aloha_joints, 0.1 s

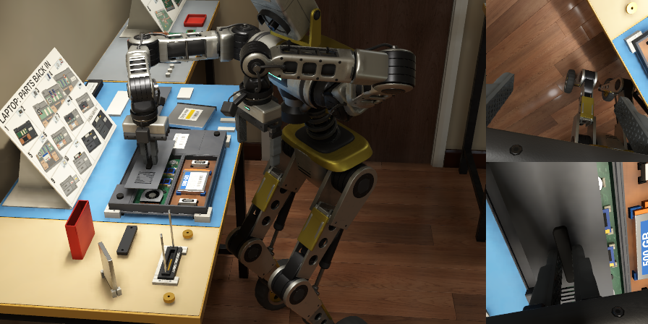R joints 93 25 -86 90 -87 95 17, 463 -78 79, -1 0 -100, -75 67 0, 13. L joints -20 130 41 99 129 -97 33, 381 302 270, 0 0 -100, 0 -100 0, 110. Torso joints 345. Base. Camera 1094 1319 1054, -46 -70 -55, -82 57 -3
[-0.352, 2.264, 0.722, 1.727, 2.253, -1.694, 0.573, 1.00, 1.616, 0.437, -1.505, 1.578, -1.525, 1.660, 0.304, 0.12, 0.345, 0.000, 0.000, 0.000]

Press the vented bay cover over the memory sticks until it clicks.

[-0.352, 2.264, 0.722, 1.728, 2.253, -1.692, 0.574, 1.00, 1.608, 0.343, -1.509, 1.514, -1.539, 1.645, 0.332, 0.00, 0.345, 0.000, 0.000, 0.000]
